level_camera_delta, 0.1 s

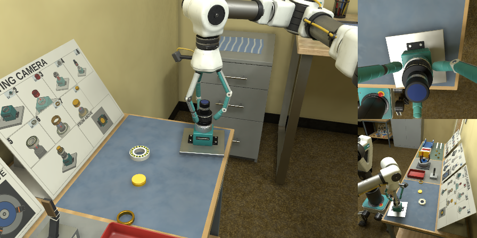R 72 478 800, 0 100 -1, 70 1 71, 54, tips 0 -34 199, 29 17 199, -29 17 199. Base. Camera 582, 0 52 85, 100 0 0

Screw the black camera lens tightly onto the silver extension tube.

R499499500501424501501t500500500i500500500m500500500 B500500500
